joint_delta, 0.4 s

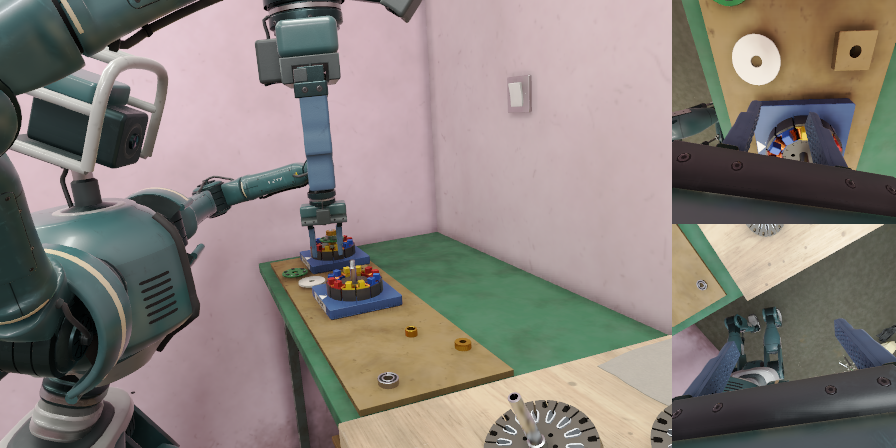R joints -15 144 42 77 -40 111 -155, 385 -298 411, 0 0 -100, 0 -100 0, 110. L joints 95 86 -82 106 -86 102 110, 374 454 112, 0 0 -100, 100 -1 0, 52. Torso joints 326. Base. Camera 389 -768 465, 1 97 -23, 99 -3 -10

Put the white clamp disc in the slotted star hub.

L442607463550473407374500 B500500500
